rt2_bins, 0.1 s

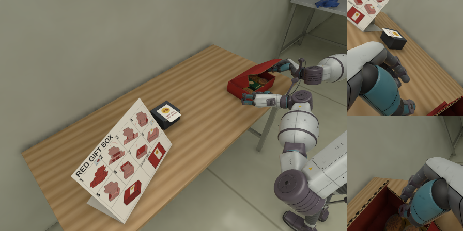R 638 -111 895, 80 36 -47, 40 -92 -2, 0, tips 22 51 151, 30 73 154, 5 70 154. L 573 189 907, 82 -32 -48, -36 -93 -1, 38, tips 21 -29 153, 30 -87 155, 6 -87 154. Base. Camera 144 1055 1697, 54 -43 -72, -65 -76 -4

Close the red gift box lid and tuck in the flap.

0 128 128 128 128 128 128 255 128 128 128 128 128 128 128 128 128 128 128 128 128 128 128 172 128 128 128 128 128 128 128 128 128 128 128 128
